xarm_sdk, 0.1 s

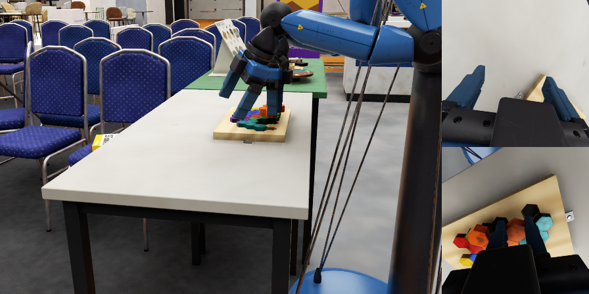R 297 -15 72, 0 -1 -100, 18 98 -1, 30. L 368 201 135, 47 -2 -88, 55 -78 31, 94. Base. Camera 108 1252 379, 25 -92 -31, -96 -26 -1
right.set_servo_cartesian([297.0, -14.9, 72.0, -179.6, 0.1, 169.7])
right.set_gripper_position(274)
left.set_servo_cartesian([367.8, 201.2, 134.7, 160.8, -20.4, 42.1])
left.set_gripper_position(848)
base.move(0.0, 0.0, 0.0)

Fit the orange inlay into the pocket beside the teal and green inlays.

right.set_servo_cartesian([296.2, 3.6, 68.4, -179.9, 0.2, 179.0])
right.set_gripper_position(1)
left.set_servo_cartesian([367.7, 201.1, 134.7, 160.7, -20.4, 42.1])
base.move(0.0, -0.1, 0.0)
